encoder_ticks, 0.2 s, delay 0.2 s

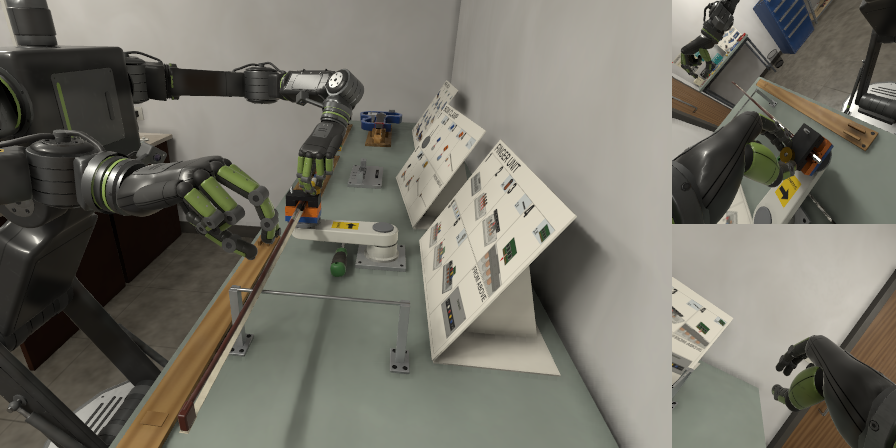R joints 103 83 -111 126 -2 -49 95, 539 -361 271, 72 -8 -69, 68 -8 73, 20, tips 15 29 124, 23 64 125, 7 65 125, -10 40 66, -22 39 59. L joints 85 30 -82 69 120 -83 -74, 513 102 167, -1 0 -100, 37 93 0, 21, tips 15 -29 124, 24 -64 126, 6 -66 126, -10 -41 61, -21 -40 55. Torso joints 457. Base. Camera 673 -737 470, -12 90 -42, 99 14 1
3217,2997,785,3480,2028,1493,3126,20,15,29,124,23,64,125,7,65,125,-10,40,66,-22,39,59,3020,2391,1115,2836,3412,1103,1209,21,15,-29,124,24,-64,126,6,-66,126,-10,-41,61,-21,-40,55,457,0,0,2048

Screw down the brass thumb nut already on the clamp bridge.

3216,2996,784,3476,2026,1496,3128,20,15,29,124,23,63,125,7,65,125,-10,40,66,-22,39,59,3025,2463,1092,2958,3365,1254,1418,3,16,-40,121,23,-59,124,6,-60,123,-10,-41,63,-21,-39,57,457,0,0,2048
